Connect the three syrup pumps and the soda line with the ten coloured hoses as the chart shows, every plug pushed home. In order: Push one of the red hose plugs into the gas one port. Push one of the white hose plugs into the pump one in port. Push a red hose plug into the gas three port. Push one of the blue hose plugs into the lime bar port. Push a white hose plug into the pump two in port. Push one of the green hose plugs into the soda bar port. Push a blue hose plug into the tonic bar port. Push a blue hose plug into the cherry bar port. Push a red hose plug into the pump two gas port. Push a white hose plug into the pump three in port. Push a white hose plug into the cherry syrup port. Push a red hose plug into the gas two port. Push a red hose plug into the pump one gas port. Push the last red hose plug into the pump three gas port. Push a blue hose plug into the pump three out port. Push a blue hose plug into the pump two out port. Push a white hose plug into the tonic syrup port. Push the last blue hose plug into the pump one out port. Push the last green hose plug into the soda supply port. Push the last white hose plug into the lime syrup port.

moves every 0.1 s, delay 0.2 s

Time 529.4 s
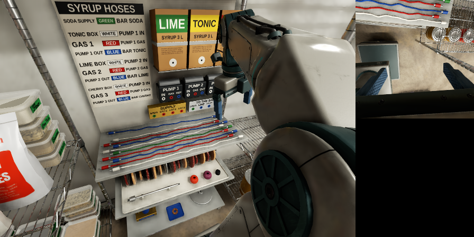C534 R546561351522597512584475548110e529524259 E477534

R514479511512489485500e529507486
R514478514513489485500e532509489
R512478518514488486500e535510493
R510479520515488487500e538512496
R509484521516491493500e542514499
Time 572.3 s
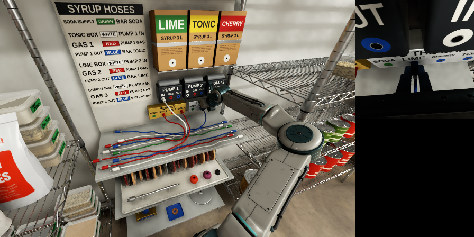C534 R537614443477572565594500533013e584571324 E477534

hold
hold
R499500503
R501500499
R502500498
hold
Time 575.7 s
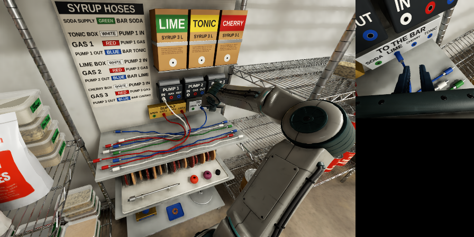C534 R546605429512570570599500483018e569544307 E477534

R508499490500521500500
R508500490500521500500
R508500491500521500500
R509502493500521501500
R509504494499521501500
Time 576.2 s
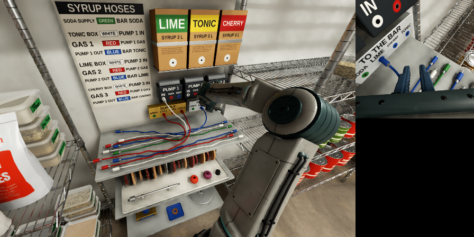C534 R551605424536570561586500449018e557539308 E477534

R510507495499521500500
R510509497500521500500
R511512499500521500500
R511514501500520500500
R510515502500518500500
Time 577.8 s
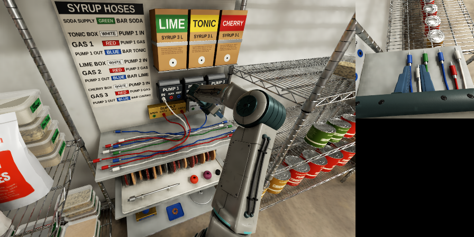C534 R561615422567571523533500406018e552550329 E477534

R502528499
R501521500
R500513500
R500508500
hold
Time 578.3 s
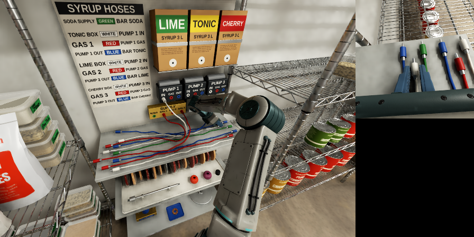C534 R563630421567571521531500405018e556556333 E477534

hold
hold
R500501499500500500482
hold
hold
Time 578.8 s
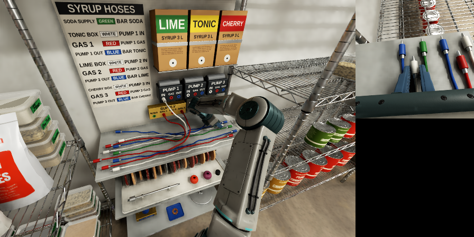C534 R563632421567571522531500405018e557557334 E477534

R500501500
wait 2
R500487500
R499472500499499500500
R497454500500496500500
R494447500500492500500
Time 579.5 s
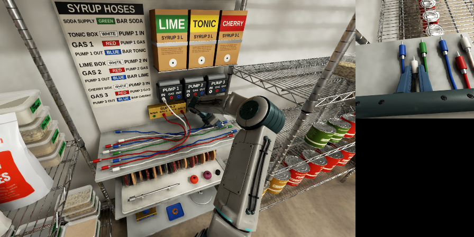C534 R563631421567571522531500405013e557556333 E477534

R491442500500487500500
R488442499500484500500
R487443499500482499500e494476468
R485447499500481499500e494479469
R483455499500480500500e496483471
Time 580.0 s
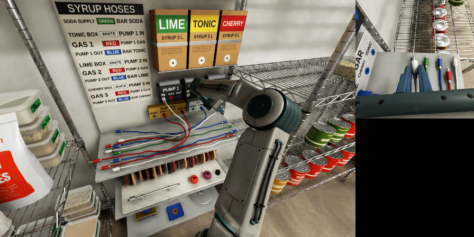C534 R559605421563571532546500411013e555546322 E477534

R482465498500480500500
R481476497500480500500
R480484497500480500500
R479492496500479500500
R479497496500479500500
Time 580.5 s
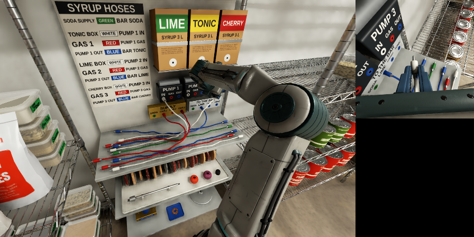C534 R550583420547571553575500434013e553537308 E477534

R478500495500480500500
R479500495500480500500
R478501495500480500500
R479501495500480500500
R479501495499480500500
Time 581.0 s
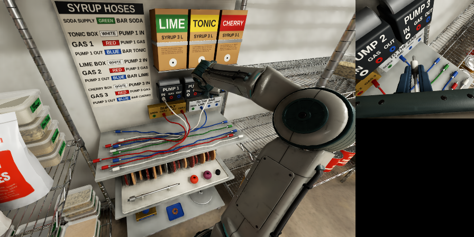C534 R539582418526570566593500464013e558535299 E477534

R479501495499479500500
R480503495500479500500e529517502
R480505496500480500500
R481507496500480500500
R481507496500480500500
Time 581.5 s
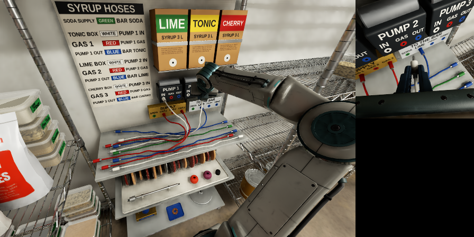C534 R529582416504571571600499495013e568540296 E477534

R484508497500482500500
R487507497500485500500
R490506498499489500500
R494504499499492501500
R497502500
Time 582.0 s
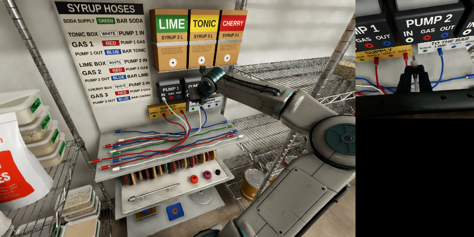C534 R520586414480570568596499529013e580550300 E477534

hold
hold
hold
R500500500
R499499506
R497498516e496504516
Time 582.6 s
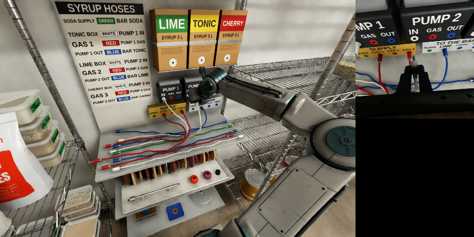C534 R519587413476571566594500533013e582553302 E477534

R495498523
R494499522
R495499517
R496499513
R497500510
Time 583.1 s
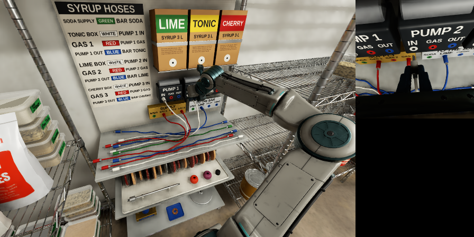C534 R518587420476571566594500534013e580554309 E477534

R496500509
R496500509
R496500511
R496500510
R496500511
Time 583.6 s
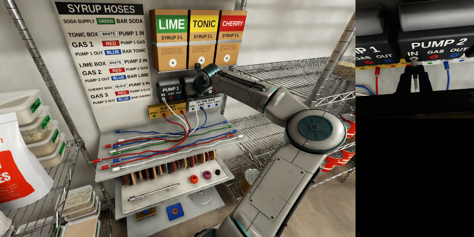C534 R516586426477571566594500533013e577555314 E477534

R496500510
R496500511
hold
hold
hold
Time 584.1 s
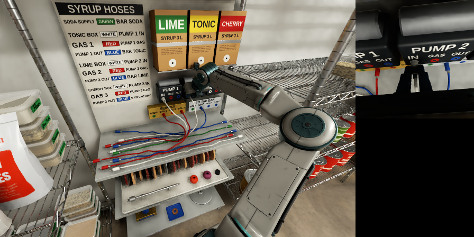C534 R515586428477572565594500533013e575555317 E477534

R499500504
R501500499
R502500498
R501499498
hold
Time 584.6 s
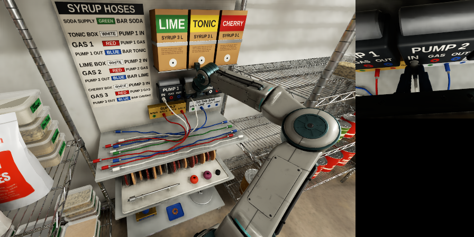C534 R515587427477571566594500533013e576555315 E477534

R501499498
hold
R501499499500500500514
R501500500500500500511
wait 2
R499500500
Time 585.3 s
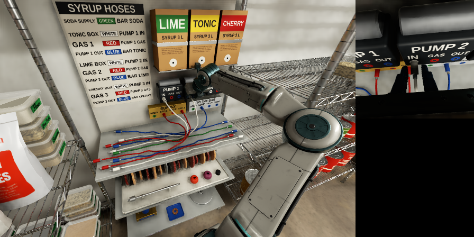C534 R516586427476571567594500533024e577555315 E477534

R498500500
hold
hold
hold
R503490490e504499492
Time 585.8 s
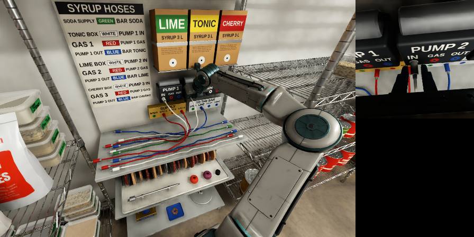C534 R515587427476571567594500533024e576555315 E477534

R508481480500501500500e507494482
R517477473500506500500e505486470
R524483474500512499494e499480464
R528492480500518500500e493478465
R529500485500520500500
R529506490500521500500
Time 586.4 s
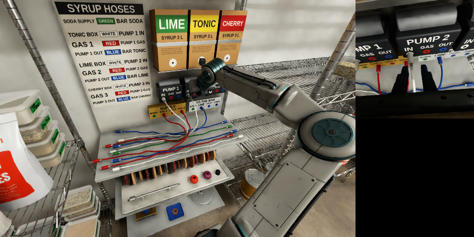C534 R520580420480571568596500528024e578550304 E477534

R528507491500521500500
R527508493500521500500
R527510495500521500500e479485490
R526512498500521500500
R526514500500521500500
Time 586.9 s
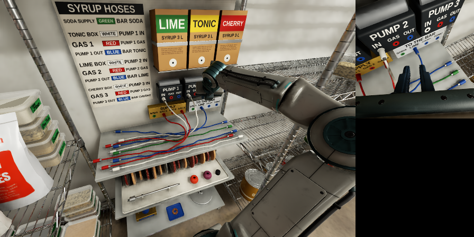C534 R536581413507571571600500490018e570540292 E477534

R524516503500521500500
R523519504500521500500
R523520506500521500500
R523521506500521500500
R522521507500520500500
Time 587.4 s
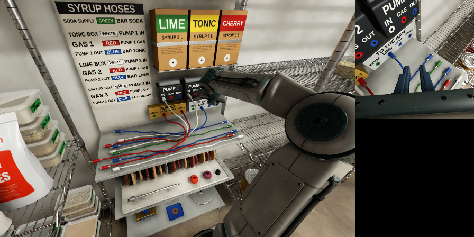C534 R548589413531571563589500455018e559534294 E477534

R522521506500520500500
R522521506500521500500
R522522506500521500500
R522524507500521500500
R523524506500521500500
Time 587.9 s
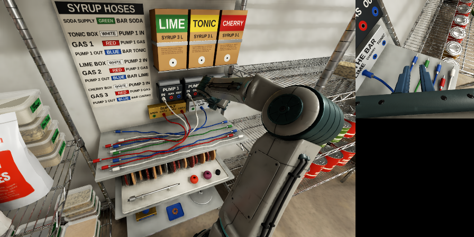C534 R560599416552571548568500427018e556537306 E477534

R520524505500519500500
R517521504500516500500
R512517503500511500500
R508512503500508500500
R504506501
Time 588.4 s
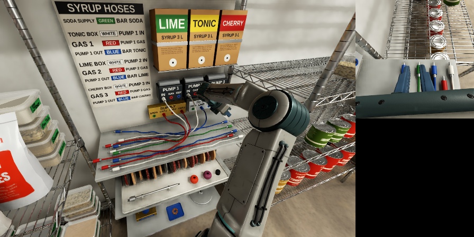C534 R569610419564571530542500409018e558546321 E477534

hold
hold
hold
hold
R503511500
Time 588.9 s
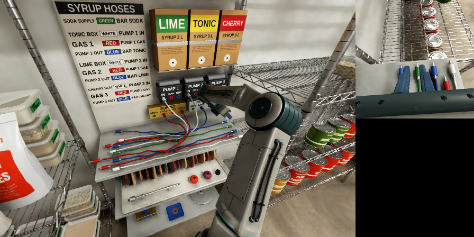C534 R572614419567571524534500406018e558549324 E477534

R505523499500499500500
R507533499
R506533498
R504528499
R502521499
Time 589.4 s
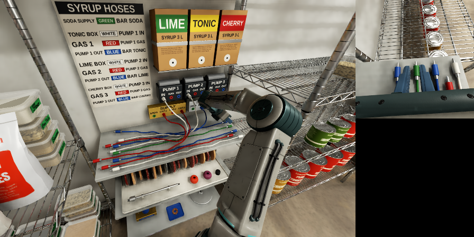C534 R574622419567571524534500406018e560551326 E477534

R500512500
R500507500
R500503500
hold
hold
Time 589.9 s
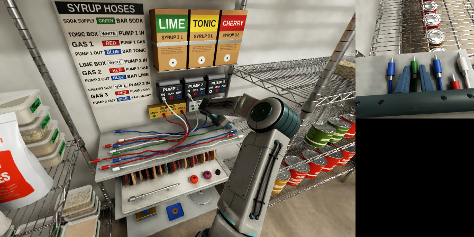C534 R575631419567571524534500406018e562555328 E477534

R499501500500500500482
hold
hold
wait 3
R499487500500499501500
R498473500500498501500
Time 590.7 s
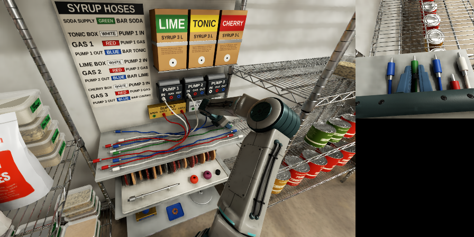C534 R575631419567570524534500406013e562555328 E477534

R493463500500492500500
R486467499500486500500
R481474500500481499500
R480481500500480500500e497482475
R480486501500479500500
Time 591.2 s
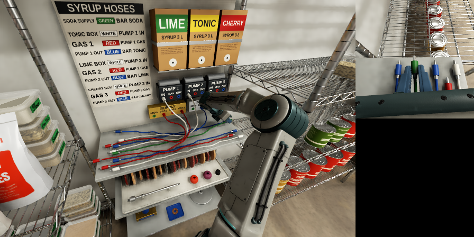C534 R572620419564571531544500410013e561549322 E477534

R480486500500479500500
R480486499500479500500
R480487499500479500500
R480488500500480500500
R480491501500480501500
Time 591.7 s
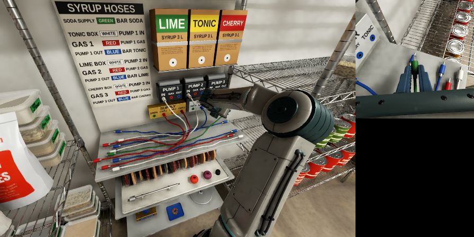C534 R562612419549571551573500431013e561541310 E477534

R480494502501479501500
R480497503501479502500
R478500504501479503500
R478503505501480503500
R479505504501480503500
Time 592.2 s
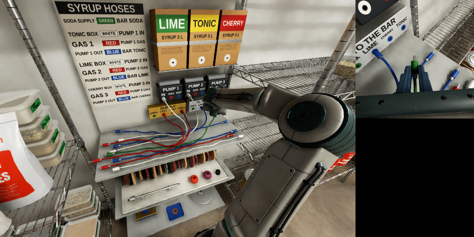C534 R552607419527570566592502461013e565540302 E477534

R478508505501480504500
R479509506500480505500
R479510506500479505500
R479509505500479505500
R479509505500480504500
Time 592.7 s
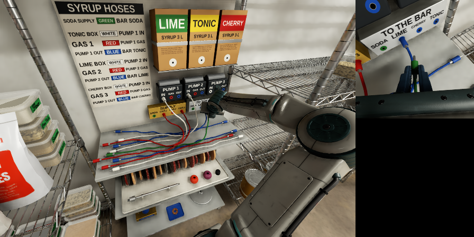C534 R542610422501570571599507491013e577548302 E477534

R480508505499482504500
R483507504499485503500
R488505503499489503500
R492503501500492502500
R496502500
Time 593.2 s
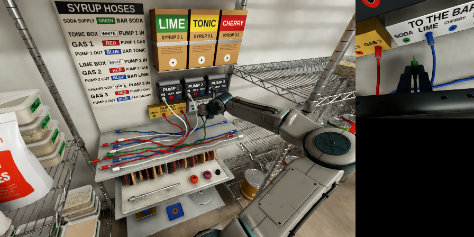C534 R531614424470570565595516526013e590566309 E477534

hold
R499500500
hold
hold
R496499510
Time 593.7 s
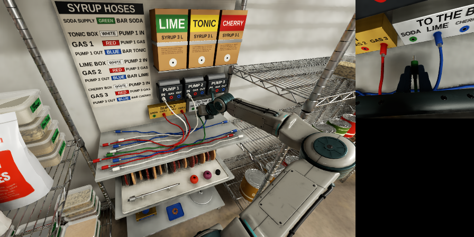C534 R528615425465569563593517533013e592570311 E477534

R493497519
R491498523
R493499519
R495499514
R496500511
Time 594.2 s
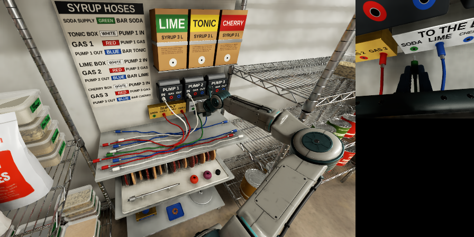C534 R526615431465569563593517533013e590571317 E477534

R497499509
R497500510
R496499510500500500500
R496499510
R496499511
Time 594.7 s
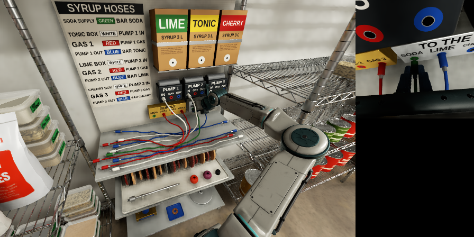C534 R524615437465570563593517533013e587573322 E477534

R496499511
R496499510
hold
R496499511
R495499510
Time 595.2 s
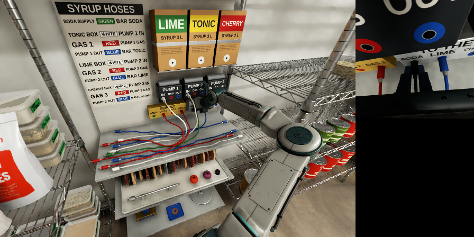C534 R524615439465571561593517533013e585573325 E477534

Re499504505
hold
hold
hold
R498500504
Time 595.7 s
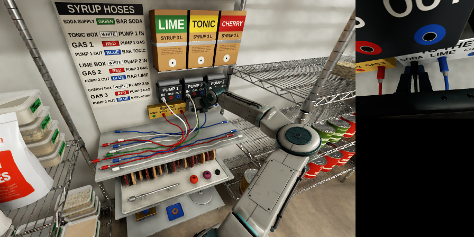C534 R523615439466571561593517533013e585574326 E477534

R501500499
R502500498
hold
R501500498
hold
R501499498
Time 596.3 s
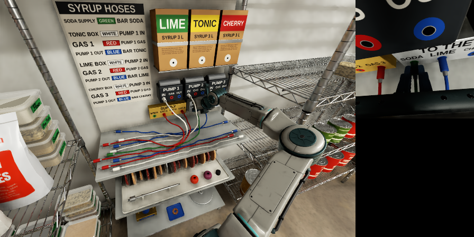C534 R525615438465569563593517533013e586574323 E477534

R501500499499500500515
R501500500499500500511
hold
hold
R499500500
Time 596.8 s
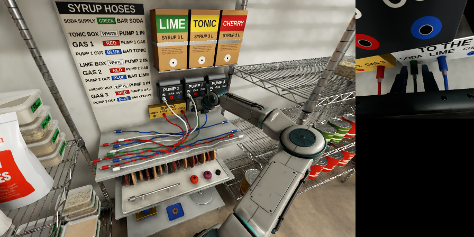C534 R525615438465570563593517533023e587574324 E477534

hold
R498500500
hold
hold
hold
R503490491
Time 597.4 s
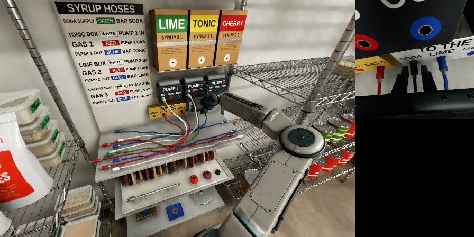C534 R524615438465570562593517533024e586574324 E477534

R508480480500501499500
R516473470501506498500
R522476468501511496494
R525482471501515495500e492460458
R525489476501518494500e483459463
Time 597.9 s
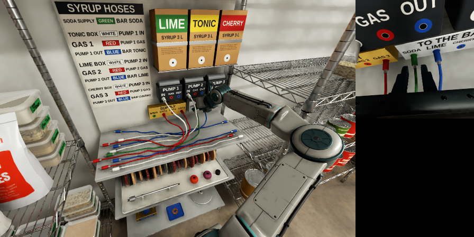C534 R527609432468570564594516530024e588568316 E477534

R525493480501520494500e476460468
R524494481500520494500e471461473
R524495484500520495500
R523496489500520496500
R521498494499520496500
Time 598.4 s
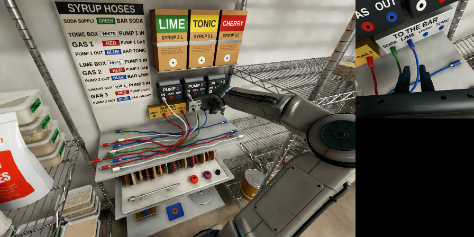C534 R541603419498571571600506497018e579548299 E477534

R519499498499520497500
R517501503499520498500
R515502507500521499500
R514504511500521500500
R513505512500521500500
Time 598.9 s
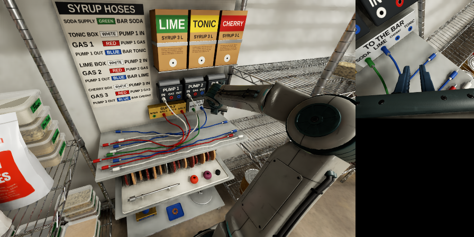C534 R552602417526571566593500463018e564538297 E477534

R514505512500520500500
R513506512500520500500
R514506512500521500500
R514507513500521500500
R514509513500521500500
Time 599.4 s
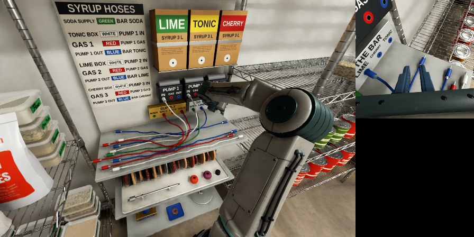C534 R558605423547571552574500433018e558540310 E477534

R515512512500520500500
R514515510500518500500
R514516508500516500500
R510514506500512500500
R508512504500508500500
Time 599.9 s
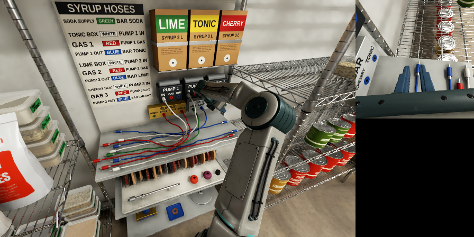C534 R565611429562571533547500412018e556549326 E477534

hold
hold
hold
R500500500
hold
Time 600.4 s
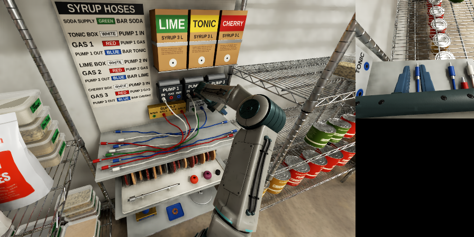C534 R568614430565571527539500408018e556554332 E477534

hold
R503511500500502500500
R505522499500504500500
R507533499500504500500e511517510
R506533499500503500500e513519510
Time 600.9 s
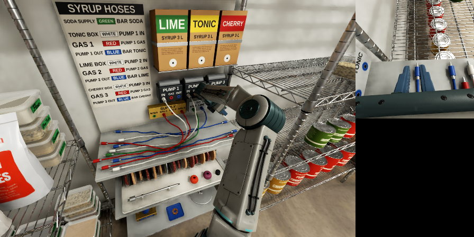C534 R569617430566571526537500407018e556555332 E477534

R505529500500502500500e510516508
R501520501e504510506
R500512500
R500508500
hold
